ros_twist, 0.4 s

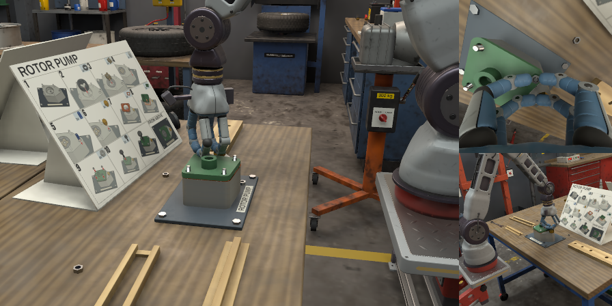R 754 -20 75, 1 0 -100, 52 -85 0, 9, tips 18 -12 130, 18 13 131, -18 7 128, -18 -6 128. Base. Camera 554 849 405, 16 -92 -34, -98 -18 1

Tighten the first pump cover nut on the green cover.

twist: {linear: {x: 0.031, y: -0.020, z: 0.002}, angular: {x: -0.03, y: 0.01, z: 2.07}}
gripper: {position: 0.015}
thumb: {thumb_x: 0.000, thumb_y: -0.009, thumb_z: 0.001}
index: {index_x: 0.000, index_y: 0.011, index_z: 0.000}
middle: {middle_x: 0.000, middle_y: 0.013, middle_z: 0.001}
ring: {ring_x: 0.000, ring_y: -0.013, ring_z: 0.001}
cmd_vel: {linear: {x: 0.000, y: 0.000}, angular: {z: 0.000}}
